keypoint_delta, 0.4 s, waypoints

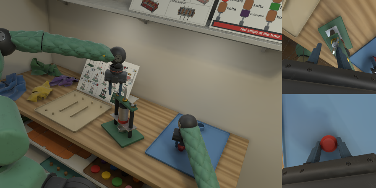R 302 811 942, 10 94 33, 96 0 -27, 43. L -74 608 1088, 0 100 0, 100 0 -6, 41. Base. Camera 843, 5 48 87, 99 -11 0

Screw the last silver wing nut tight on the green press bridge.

R500500500509501498491501503 L471501505501499500501499500 B500500500
